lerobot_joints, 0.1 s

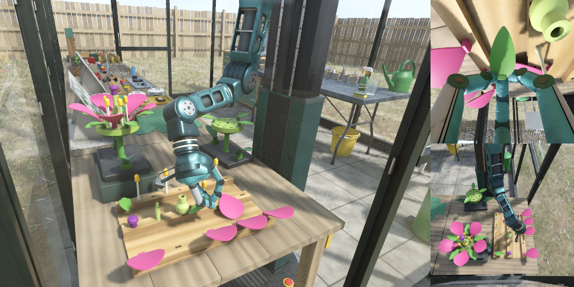R joints -18 6 80 32 -69 158, 345 185 91, -42 16 -89, -71 -68 21, 2, tips 0 -13 151, 11 7 151, -1 1 145. Torso joints 826. Base. Camera 672 646 509, -53 -74 -41, -83 56 4
{"j1.pos": -17.7, "j2.pos": 5.8, "j3.pos": 80.4, "j4.pos": 31.6, "j5.pos": -69.5, "j6.pos": 158.1, "grip.pos": 1, "thumb_x.pos": 0.0, "thumb_y.pos": -13.4, "thumb_z.pos": 150.9, "index_x.pos": 11.4, "index_y.pos": 6.6, "index_z.pos": 150.9, "middle_x.pos": -1.0, "middle_y.pos": 0.6, "middle_z.pos": 145.3, "t1.pos": 826.0, "forward.pos": 0.0, "left.pos": 0.0, "turn_left.pos": 0.0}

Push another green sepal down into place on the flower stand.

{"j1.pos": -17.7, "j2.pos": 5.8, "j3.pos": 80.6, "j4.pos": 31.6, "j5.pos": -69.8, "j6.pos": 158.2, "grip.pos": 0, "thumb_x.pos": 0.0, "thumb_y.pos": -0.7, "thumb_z.pos": 144.1, "index_x.pos": -3.6, "index_y.pos": -3.4, "index_z.pos": 141.9, "middle_x.pos": 3.4, "middle_y.pos": -1.9, "middle_z.pos": 142.2, "t1.pos": 826.1, "forward.pos": 0.0, "left.pos": 0.0, "turn_left.pos": 0.0}
